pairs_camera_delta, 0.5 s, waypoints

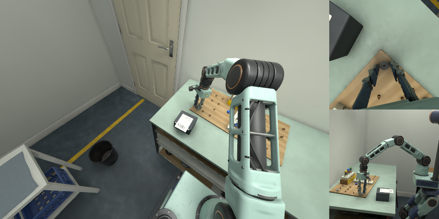R 248 -31 831, 0 63 78, -28 -75 60, 40. Base. Camera 672, 0 -62 -78

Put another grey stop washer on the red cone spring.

position x=+0 y=-1 z=+0 grip=-17
